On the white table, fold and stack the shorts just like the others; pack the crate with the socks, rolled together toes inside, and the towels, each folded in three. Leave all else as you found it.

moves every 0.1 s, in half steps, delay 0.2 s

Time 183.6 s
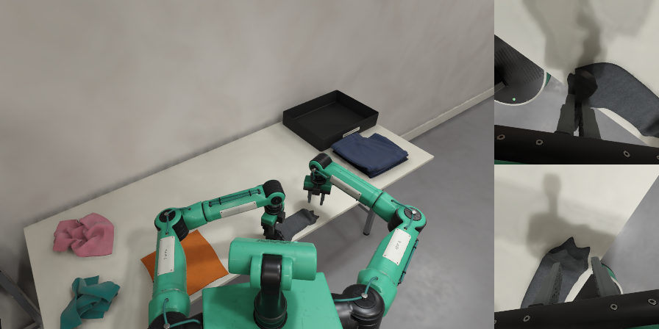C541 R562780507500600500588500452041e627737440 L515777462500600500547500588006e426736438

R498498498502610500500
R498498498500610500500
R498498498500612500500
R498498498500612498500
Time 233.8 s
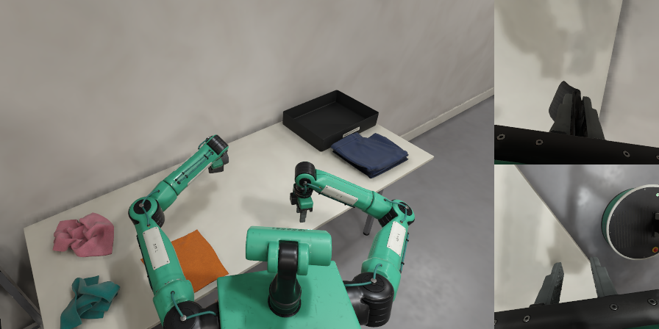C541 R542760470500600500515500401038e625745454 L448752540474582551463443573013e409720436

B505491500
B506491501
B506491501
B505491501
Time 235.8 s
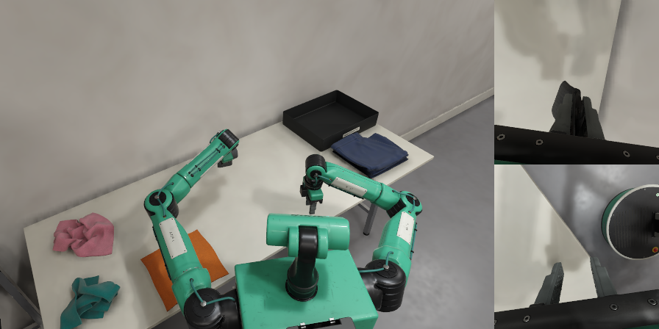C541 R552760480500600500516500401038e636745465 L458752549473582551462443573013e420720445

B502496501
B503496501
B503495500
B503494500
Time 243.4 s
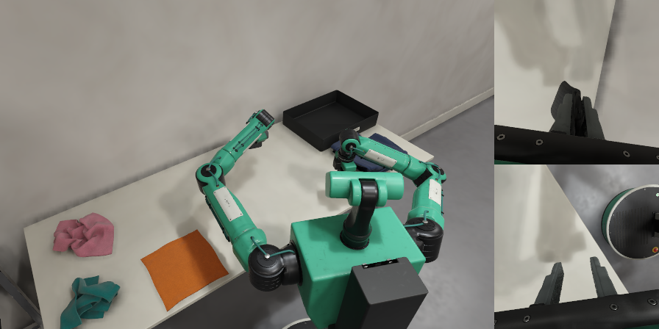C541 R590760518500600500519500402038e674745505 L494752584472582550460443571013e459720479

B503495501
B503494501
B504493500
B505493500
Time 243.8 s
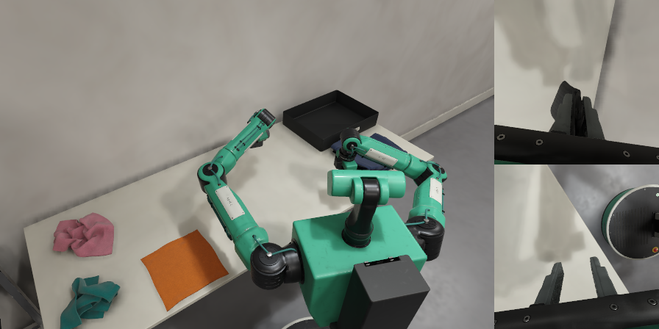C541 R591760519500600500519500402038e675745507 L495752585472582550460443571013e460720480

B505492501
B505492501
B505491501
B505491501
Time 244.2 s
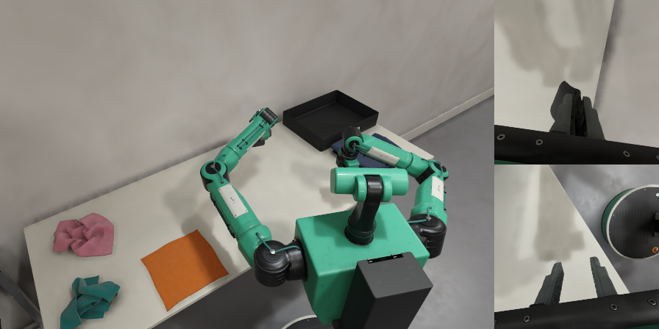C541 R593760522500600500520500402038e678745510 L497752588472582550460443571013e463720483

B506491501
B506491501
B506490501
B506490501
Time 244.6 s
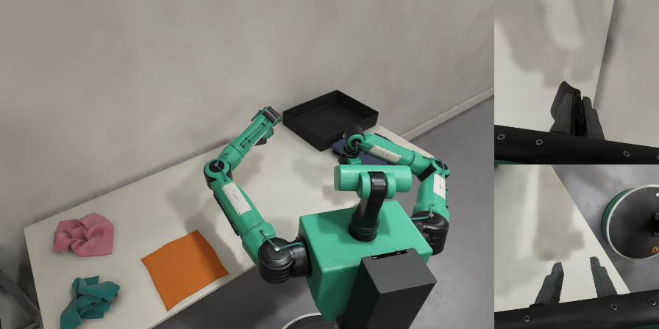C541 R596760525500600500520500402038e681745514 L500752590471582550459443571013e466720486

B506491500
B506491500
B506490501
B505491501
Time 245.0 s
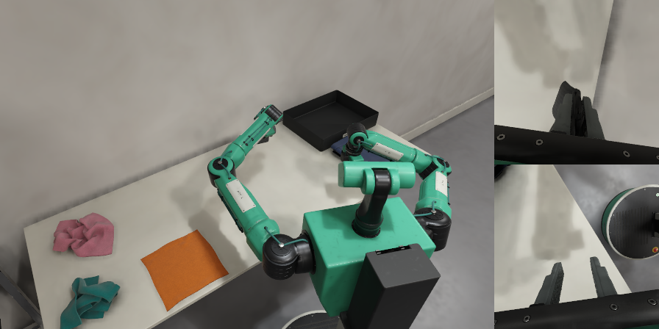C541 R599760528500600500520500402038e683745516 L503752593471582550459443571013e468720488

B505491501
B505491501
B505492501
B505493500
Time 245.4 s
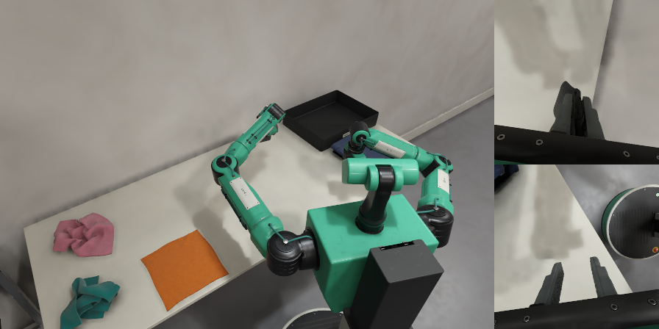C541 R602760531500600500520500402038e686745519 L506752596471582550459443571013e471720491

B505493500
B504493501
B503494501
B503495501
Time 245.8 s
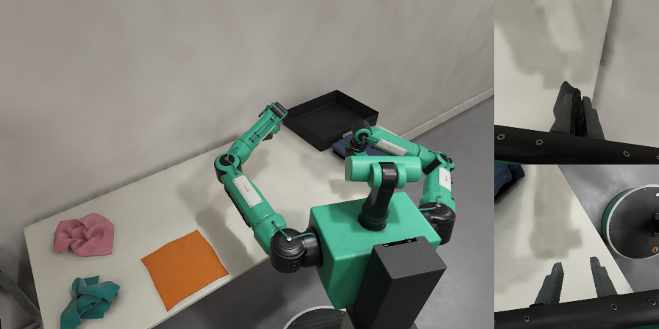C541 R605760534500600500520500402038e689745522 L508752599471582550459443571013e474720493

B503496500
B503496500
B502497500
B501498501
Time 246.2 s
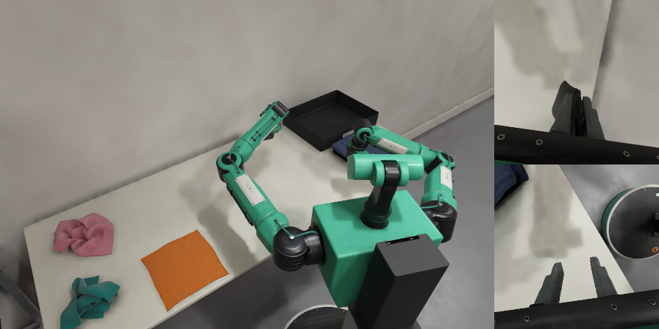C541 R607760535500600500521500402038e691745525 L510752600471582550459443571013e476720495

B501498500
hold
hold
hold
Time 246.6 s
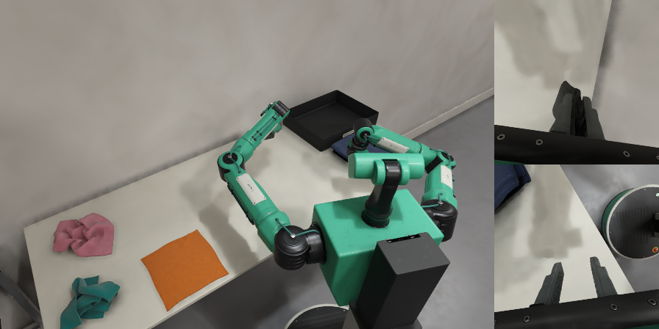C541 R607760536500600500521500402038e691745525 L510752601471582550459443571013e477720496

B501498500
B502497501
B502496501
B502496500
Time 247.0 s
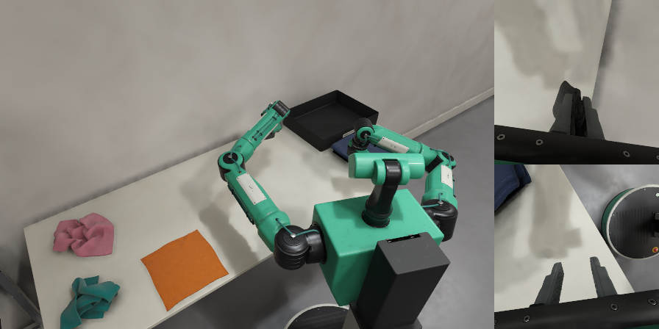C541 R607760536500600500521500402038e692745526 L510752601471582550459443571013e477720496

B503495500
B504495501
B504494501
B504493501
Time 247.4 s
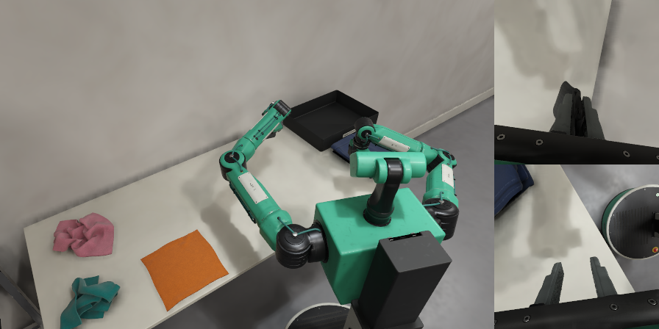C541 R609760538500600500521500402038e693745527 L512752602471582550459443571013e478720497

B504492500
B505492500
B505492501
B505492501
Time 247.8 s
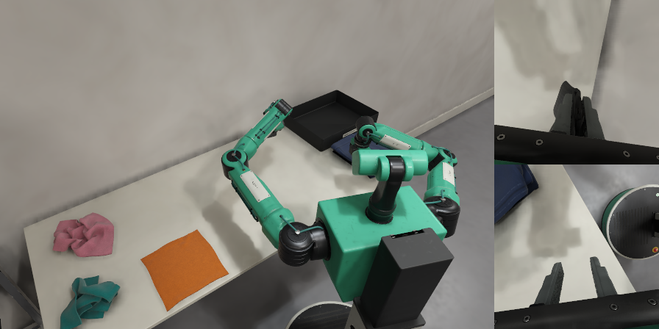C541 R611760540500600500521500402038e696745530 L514752605471582549459443571013e481720500

B506491501
B506490501
B506490501
B506491501
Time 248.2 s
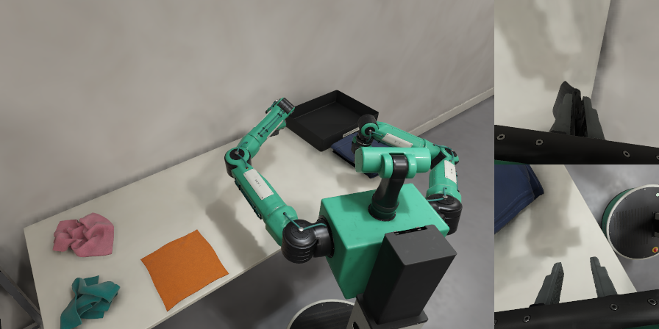C541 R613760543500600500521500402038e698745533 L516752607471582549458443570013e483720502

B506491501
B506490501
B506490501
B505491501
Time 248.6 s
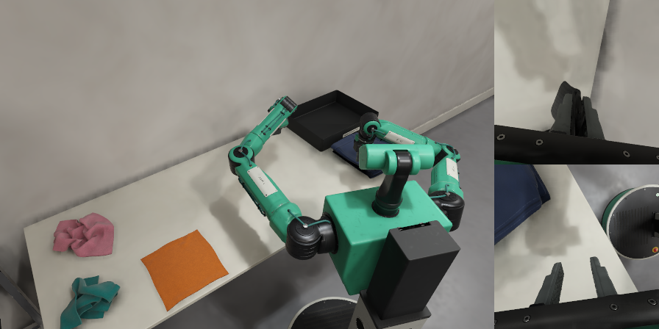C541 R617760547500600500522500402038e701745536 L519752610470582549458443570013e486720505

B505491500
B505491500
B505492501
B505492501
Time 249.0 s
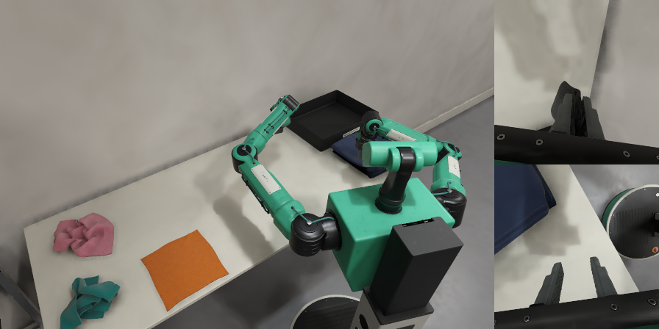C541 R620760550500600500522500402038e705745540 L522752614470582549458443570013e490720508

B505492501
B504493501
B504494501
B504495500
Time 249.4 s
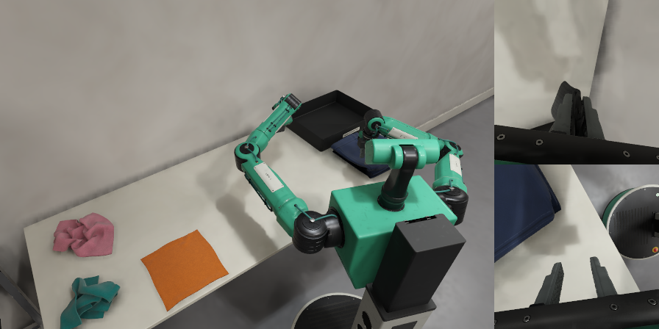C541 R622760553500600500522500402038e707745543 L525752616470582549458443570013e493720511

B503495500
B502496500
B502496501
hold
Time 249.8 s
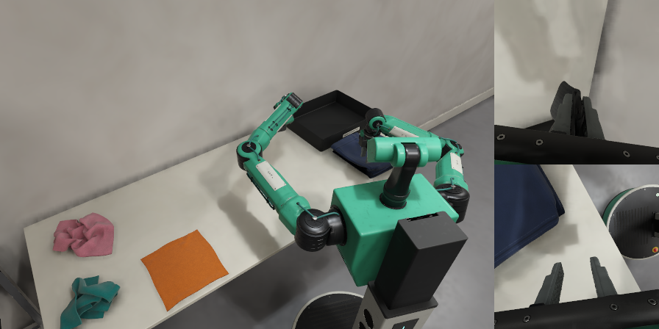C541 R624761555500600500522500402038e709745545 L526752618470582549458443570013e494720512

B501498500
hold
hold
B501499500
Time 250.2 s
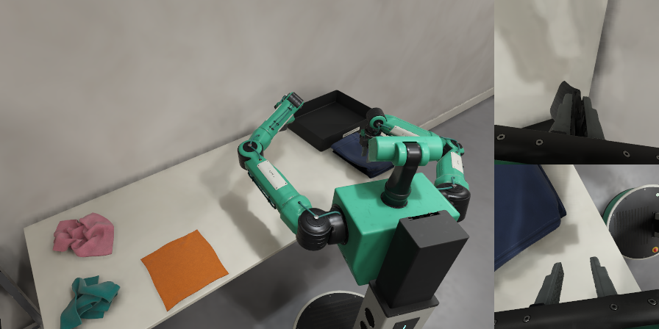C541 R625760555500600500522500402038e709745546 L527752619470582549458443570013e495720513

hold
B502498500
B502497500
B502496501
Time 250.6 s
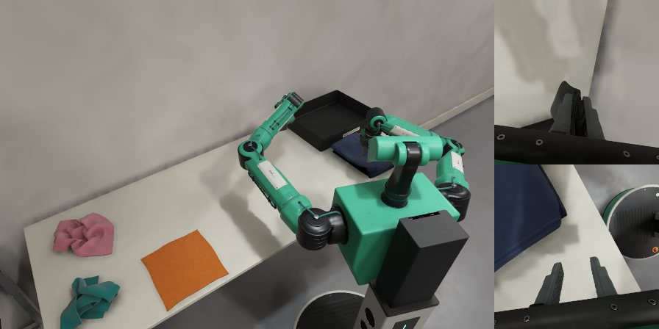C541 R625760556500600500522500402038e710745546 L527752619470582549458443570013e495720513

B502495501
B503495501
B504494500
B504493500
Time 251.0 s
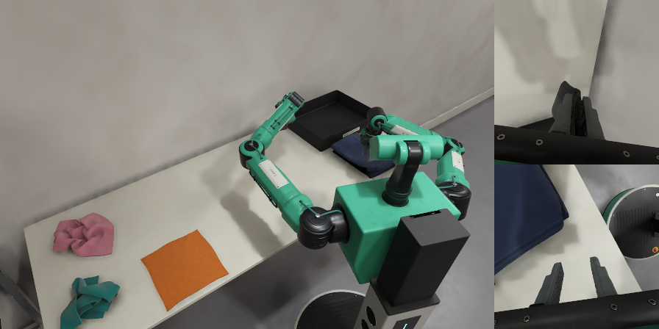C541 R626760557500600500522500403038e711745548 L528752620470582549458443570013e497720515

B505493501
B505493501
B505492501
B505491501
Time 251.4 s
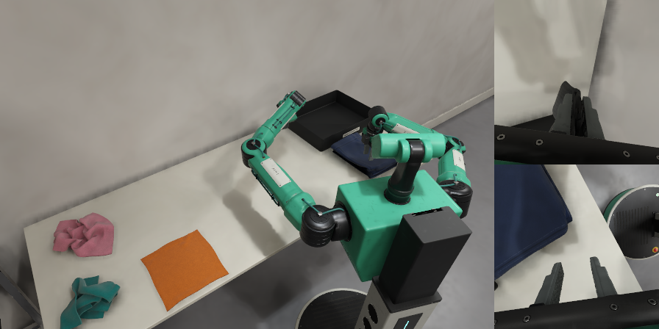C541 R629760560500600500523500403038e713745551 L530752623470582549457443570013e499720517

B505491501
B506491500
B506490501
B506490501
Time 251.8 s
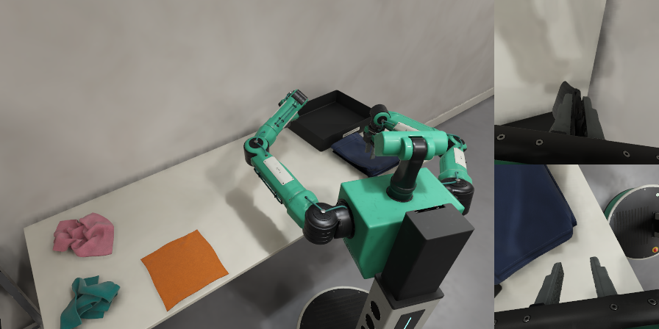C541 R631760562500600500523500403038e715745553 L533752625470582549457443570013e501720519

B506490501
B506491501
B506491501
B505491501
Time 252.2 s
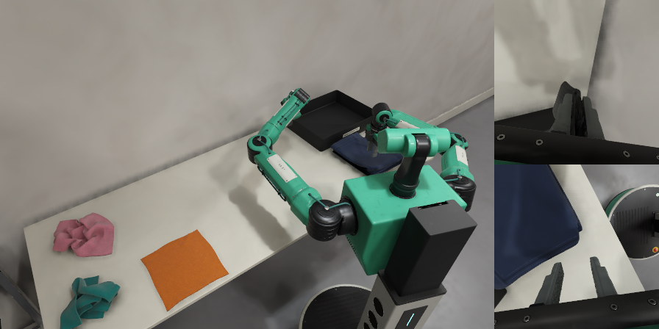C541 R634760566500600500523500403038e719745557 L536752628470582549457443570013e505720523

B505491501
B505491501
B506491500
B505492500
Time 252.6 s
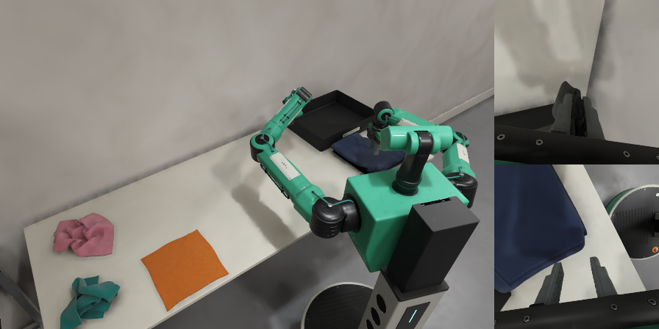C541 R637760569500600500523500403038e722745561 L538752631470582549457443570013e508720525

B505492501
B504493501
B504493501
B504494500
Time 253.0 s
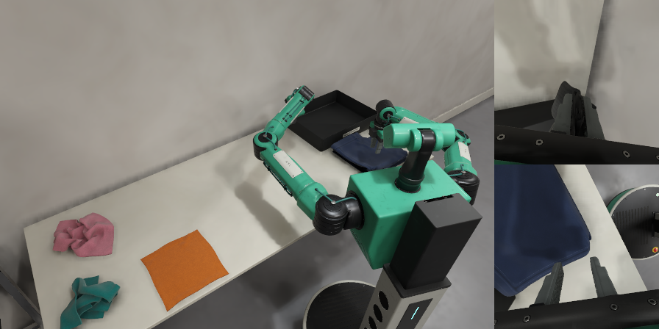C541 R640760572500600500523500403038e724745564 L541752634470582549457443570013e511720528

B504495500
B503496500
B502496501
B501497501
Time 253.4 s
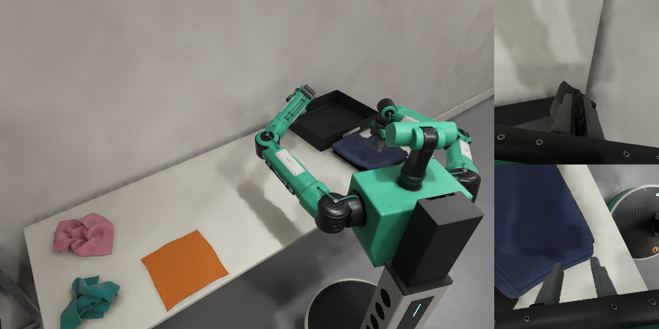C541 R642760574500600500523500403038e726745566 L543752636469582549457443570013e512720530

B501498500
hold
B501499500
B504494501
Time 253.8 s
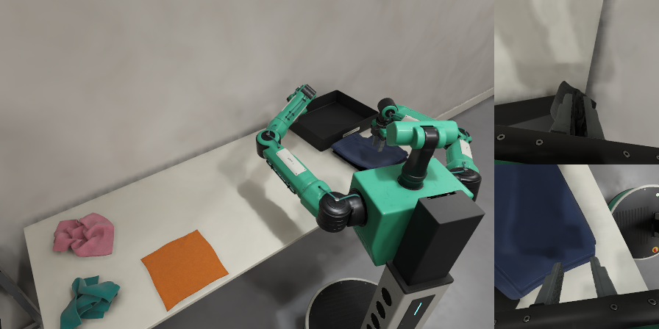C541 R642760575500600500524500403038e727745566 L544752637469582549457443569013e513720531

B509485502
B516474503
B522464503
B528455504
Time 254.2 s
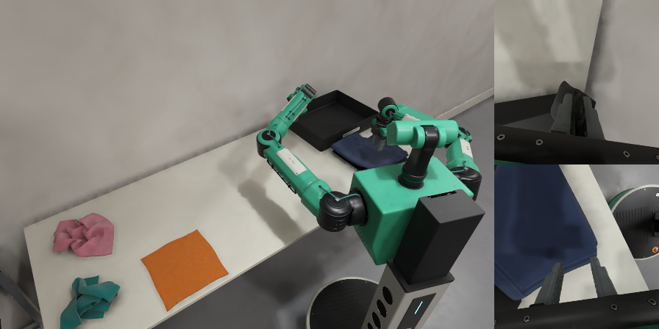C541 R644760578500600500524500403038e731745572 L545751639470582549456443569013e517720535

B531449504
B534445505
B535444505
B535444505
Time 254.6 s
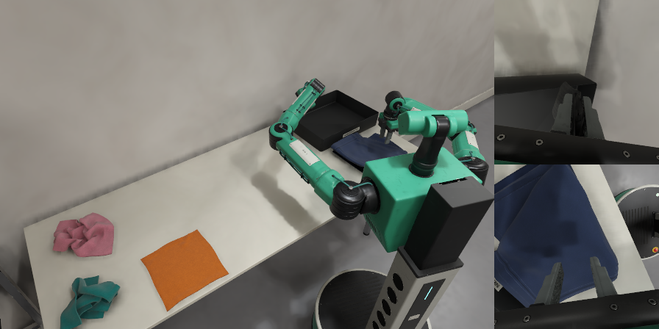C541 R659761595500600500525500403038e746745590 L560752655469582548456443569013e533720551

B532447505
B529453505
B525460504
B519469502
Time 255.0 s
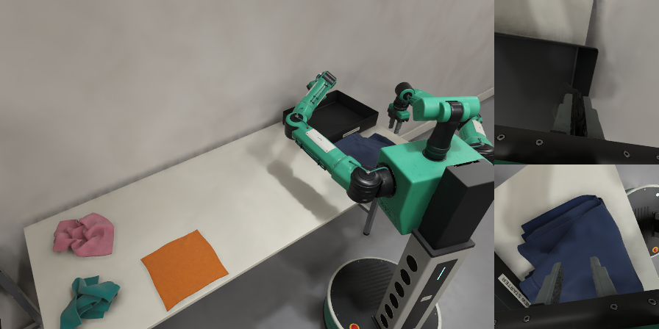C541 R674761613500600500526500404038e759745606 L574752671468582548455443568013e546720564

B512480501
B506491501
hold
hold
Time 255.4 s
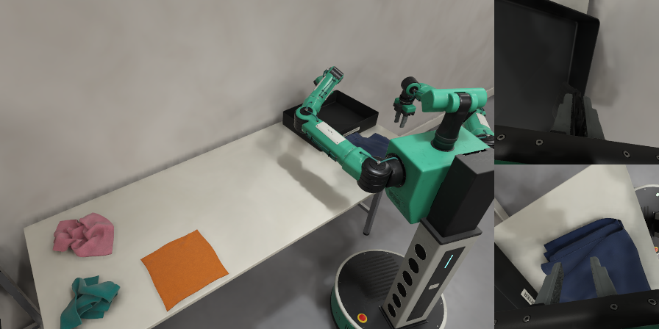C541 R685761625500600500527500404038e769745619 L584752683467582547454443568013e556719575

hold
hold
hold
hold
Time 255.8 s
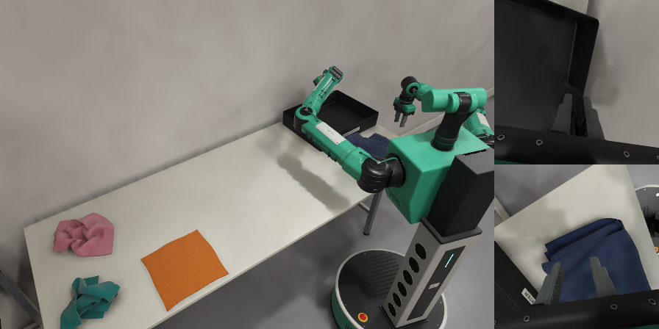C541 R684760624500600500527500404038e769745619 L583752682468582548454443568013e556720575

hold
hold
hold
hold
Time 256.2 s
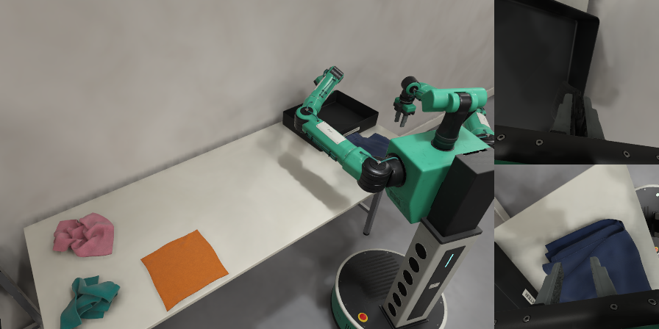C541 R684760625500600500527500404038e769745619 L583752682468582547454443568013e557720575

hold
hold
hold
hold
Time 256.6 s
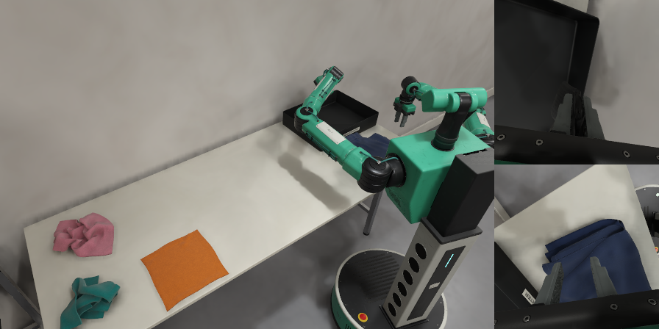C541 R684760624500600500527500404038e769745619 L583752682468582547454443568013e556720575

hold
hold
hold
hold
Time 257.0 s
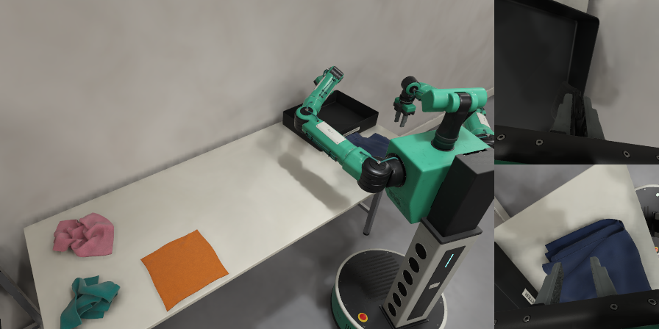C541 R684760624500600500527500404038e769745619 L583752682468582547454443568013e556720575

hold
hold
hold
L506530494502500502500
L513560491506500502500
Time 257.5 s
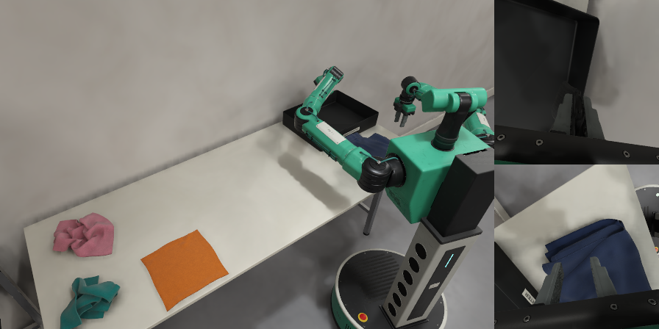C541 R684760624500600500527500404038e769745619 L583752682468582547454443568013e556720575

L513574491506500502500
L508566495506500502500e498536502
L508562495506500504500e500532502
L508556497508500504500e502526502
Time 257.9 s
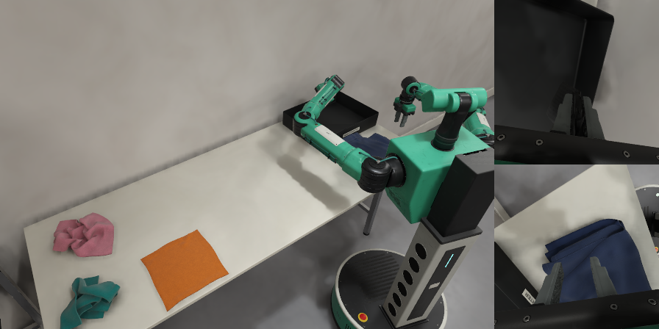C541 R684760625500600500527500404038e769745619 L585763681466580550455440566013e555725575

L506552496506500502500
L504542500506500502500
L502538498506498504500
L500532500508500504500e506530504
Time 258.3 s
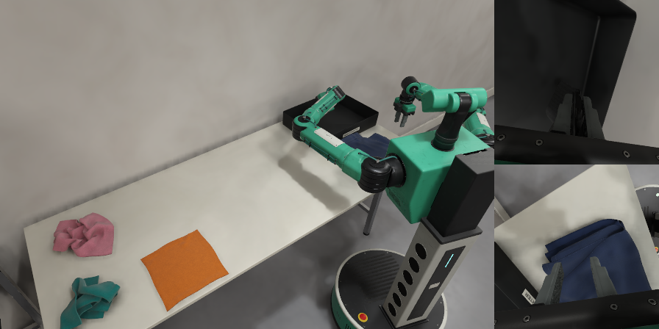C541 R684760625500600500527500404038e769745619 L586777681464577553457436563013e554732574

L498524502506500502500e506536502
L494520506504500502500e506536500
L491514509506500502500e510530505
L489514513506500504500e512530505
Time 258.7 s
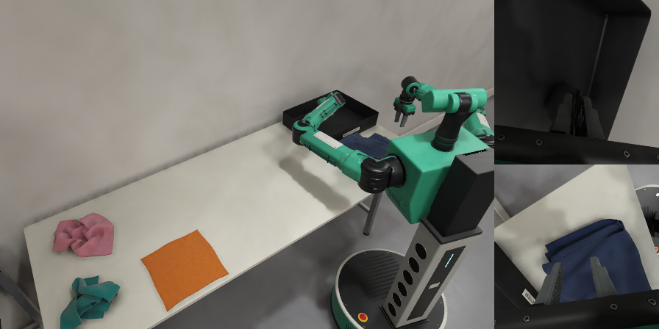C541 R684760625500600500527500404038e769745619 L586782682462574556458433561013e554737574

L487510517506500502500e514526507
L487514517504500502500e514528505
L485512519506500502500e516530507
L485514519506500502500e518538505
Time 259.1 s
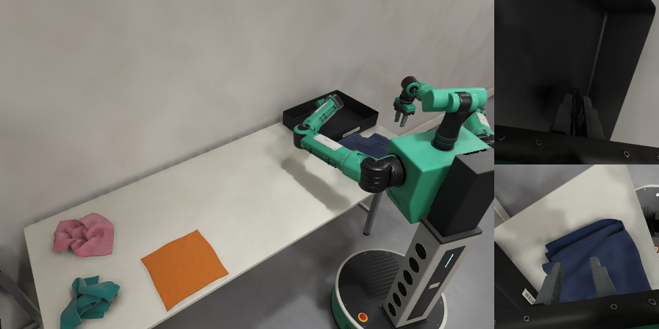C541 R684761624500600500527500404038e769745619 L583786686461571558460430559013e556744574

L483512519506500502500
L483514519504500504500
L485510519506500504500
L487510517
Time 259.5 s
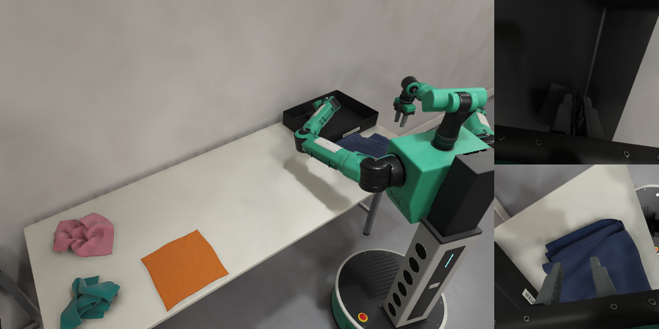C541 R684760624500600500527500404038e769745619 L580789691459569560462427557013e559749575

L487508515504498502500
L489508513504500502500
L491508511504500502500
L489506511504500502500
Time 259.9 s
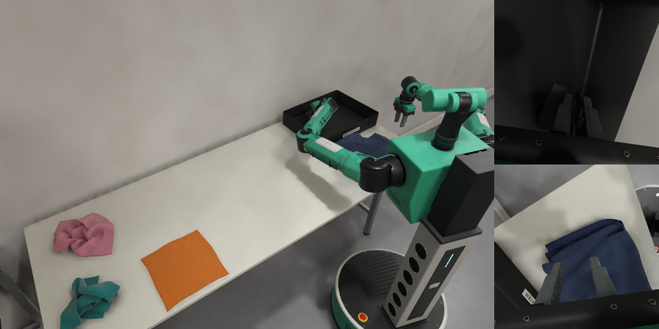C541 R684760624500600500527500404038e769745619 L577791695458566562463425555013e561750576

L491504511504500502500
L491504509
hold
L498498500502500500500
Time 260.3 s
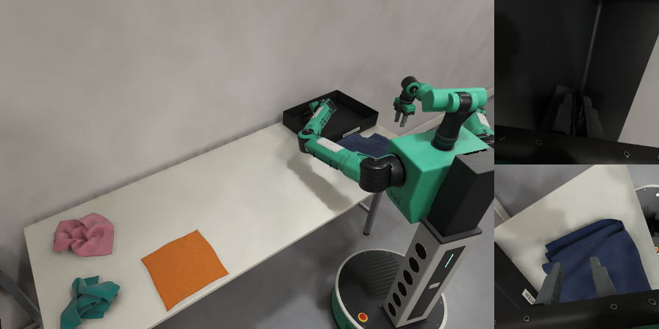C541 R684760624500600500527500404038e769745619 L575793698457565563464424554013e563751577

hold
hold
hold
L498496498500500500510
L498492500500500500511
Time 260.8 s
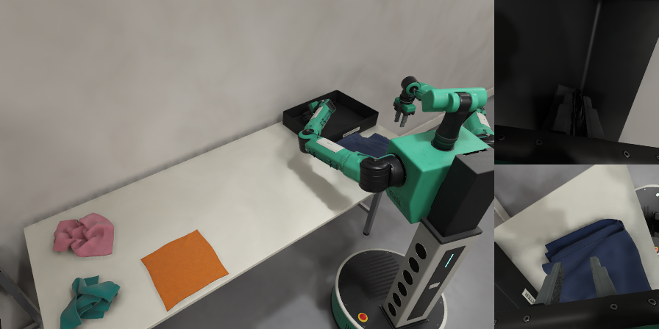C541 R684760624500600500527500404038e769745619 L575793698457564563464423553013e563751577

L496490502
L498492502502500500506
L498494502
L498494500500500500500
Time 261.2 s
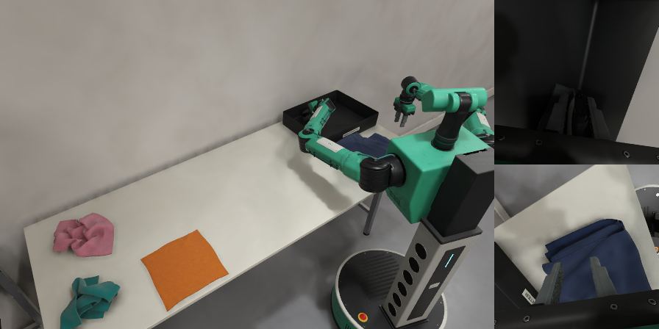C541 R684760624500600500527500404038e769745619 L575792699457564564464423553030e563751577

L496494496
L495496492
L487496489
L481496487
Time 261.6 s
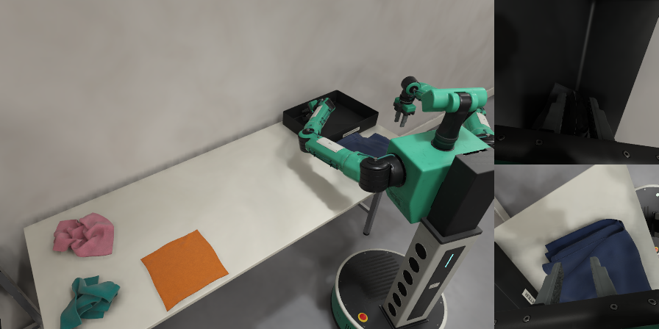C541 R684760625500600500527500404038e769745619 L574792699457564564464423553030e563751577

L477498483
L477498481e481496489
L475498480
L477496483
